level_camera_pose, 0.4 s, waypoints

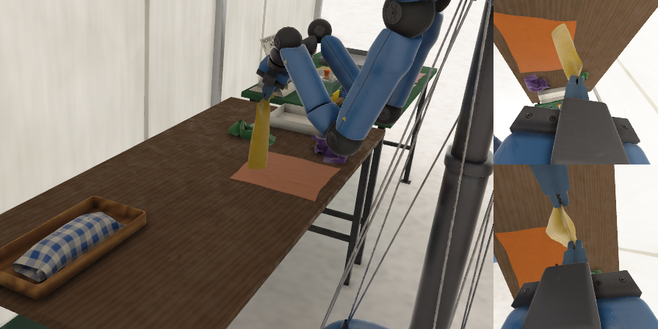R 127 511 1821, -56 82 -10, -79 -49 37, 3. L 99 509 1734, -18 85 50, -85 -39 35, 2. Base. Camera 1632, 3 40 92, 100 -7 0
R532628705444582490421451537003 L525627683482585550415461535002 B500500500

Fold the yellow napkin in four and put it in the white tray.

R532628705444582491421451537005 L525627683482585550415461535000 B500402500
